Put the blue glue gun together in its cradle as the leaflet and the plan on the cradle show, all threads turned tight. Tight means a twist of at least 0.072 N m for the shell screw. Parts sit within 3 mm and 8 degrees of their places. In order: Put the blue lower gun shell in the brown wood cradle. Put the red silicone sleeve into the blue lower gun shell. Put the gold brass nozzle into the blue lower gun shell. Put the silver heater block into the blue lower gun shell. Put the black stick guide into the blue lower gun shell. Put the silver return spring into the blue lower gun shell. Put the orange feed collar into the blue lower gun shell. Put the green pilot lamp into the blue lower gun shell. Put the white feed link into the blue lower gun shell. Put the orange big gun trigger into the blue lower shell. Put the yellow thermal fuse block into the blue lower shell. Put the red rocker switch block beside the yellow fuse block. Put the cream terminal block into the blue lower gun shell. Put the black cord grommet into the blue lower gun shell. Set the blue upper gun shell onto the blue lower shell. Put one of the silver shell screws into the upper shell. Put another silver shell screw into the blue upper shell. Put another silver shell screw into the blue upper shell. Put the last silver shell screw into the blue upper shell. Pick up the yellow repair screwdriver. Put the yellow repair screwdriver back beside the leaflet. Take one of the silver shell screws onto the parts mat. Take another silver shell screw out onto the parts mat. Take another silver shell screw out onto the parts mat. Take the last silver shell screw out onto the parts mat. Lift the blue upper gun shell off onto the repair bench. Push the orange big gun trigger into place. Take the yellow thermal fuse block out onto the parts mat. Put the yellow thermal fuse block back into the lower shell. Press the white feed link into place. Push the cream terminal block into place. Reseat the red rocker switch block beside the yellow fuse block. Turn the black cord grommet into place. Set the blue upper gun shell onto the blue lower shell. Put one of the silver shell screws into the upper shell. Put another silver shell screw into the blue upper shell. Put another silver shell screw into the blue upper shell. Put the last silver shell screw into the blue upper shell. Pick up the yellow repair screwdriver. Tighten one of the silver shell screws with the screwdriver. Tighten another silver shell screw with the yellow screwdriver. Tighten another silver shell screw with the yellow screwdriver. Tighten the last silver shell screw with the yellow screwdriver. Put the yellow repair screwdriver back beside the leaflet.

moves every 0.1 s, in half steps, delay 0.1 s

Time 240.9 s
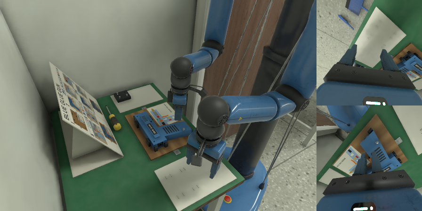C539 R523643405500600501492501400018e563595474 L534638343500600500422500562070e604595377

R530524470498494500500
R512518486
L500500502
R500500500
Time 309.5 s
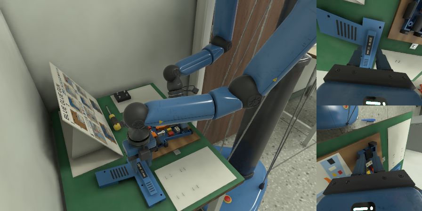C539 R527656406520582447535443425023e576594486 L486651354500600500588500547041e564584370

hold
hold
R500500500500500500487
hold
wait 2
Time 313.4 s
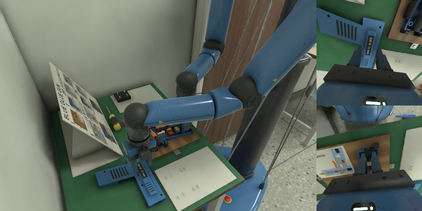C539 R527657404501600498547498412017e565595476 L486651353500600500588500547041e564584369

hold
R502502502500500498510
R502502502502500498506
hold
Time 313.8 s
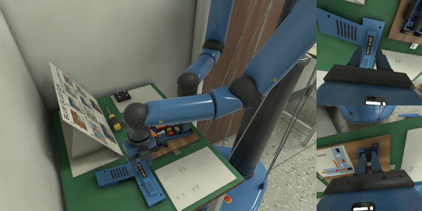C539 R527657404500600499547500412017e565595475 L486651354500600500588500547041e564584370

hold
hold
R500496498
hold
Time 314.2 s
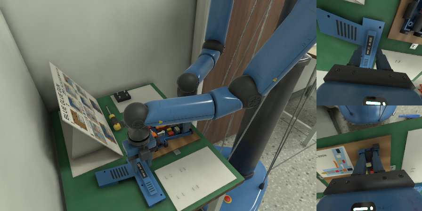C539 R527657405500600500547500412023e565595475 L486651354500600500588500547041e564584370

R500498500
hold
hold
R498474500 L498516500
R494450504500504500495 L498532500
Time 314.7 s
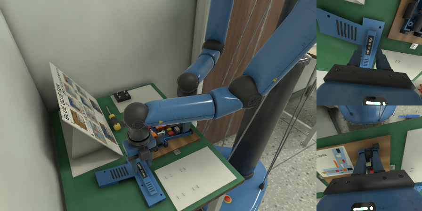C539 R527656405500600501547500412023e565595475 L486652353500600500588500547041e564584370

R468450524500518500500 L500534500
R440462547500534500500 L500530500500500500470
R423480559500544500500 L500518500
R417494563500548500500 L500506500
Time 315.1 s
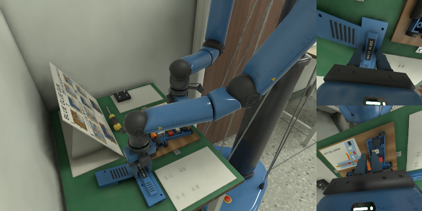C539 R518646411500600500530500405018e565595476 L485659353500600500588500547041e562583369

R413500565500548502500
R413500565502548502500
R413500565502550500500
R413500565500550502500
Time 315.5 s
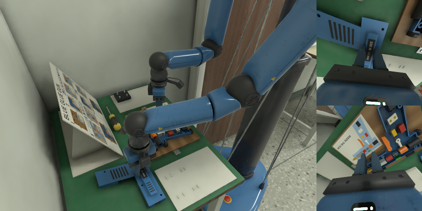C539 R499646426501600500493500400018e562595475 L485659353500600500588500547025e562583369

R413502565502550502500
R413500565502550500500
R413500565500550502500
R411500565500550502500
